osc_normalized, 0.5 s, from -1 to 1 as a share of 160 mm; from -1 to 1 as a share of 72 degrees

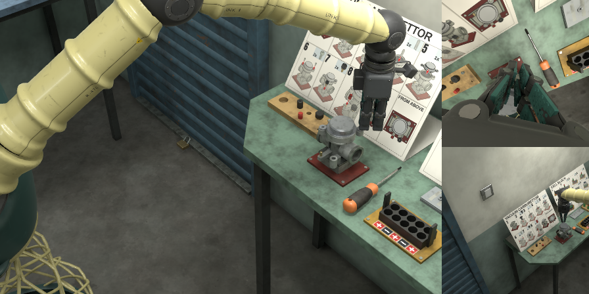R 918 -291 140, -1 1 -100, -53 -85 0, 8. Camera 175 -1190 1051, 29 70 -65, 90 -42 -5

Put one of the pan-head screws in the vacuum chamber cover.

[0.000, -0.002, -0.004, -0.001, -0.001, -0.004, 1.00]
